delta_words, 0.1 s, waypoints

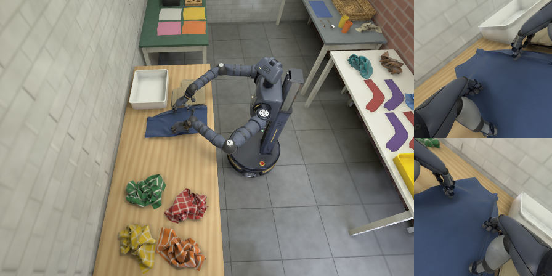R -213 1401 1129, 0 99 -14, -97 -3 -25, 85, tips 15 -3 124, 21 97 125, 4 97 125, -13 97 121, -27 94 107. L -206 1401 951, 0 99 14, 99 3 -17, 86, tips 15 4 125, 21 -97 125, 4 -97 125, -13 -97 122, -27 -96 106. Base. Camera 1423, -1 85 53, 100 1 0

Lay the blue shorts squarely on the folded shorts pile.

R down 2 tipaway 0 close 1t500500500i500500500m500499500r500500501l499504498 L down 1 tipaway 0 close 1t500500500i500500500m500500500r500501500l500499499 B500500500
